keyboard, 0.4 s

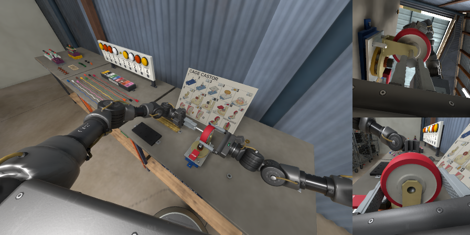R 158 485 351, -77 0 63, 61 -26 75, 98. L 96 485 404, 77 0 -64, -1 -100 0, 18. Base. Camera 596, 0 72 70, 100 0 0

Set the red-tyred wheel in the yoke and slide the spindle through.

R> x10 L> d7 s6 x8
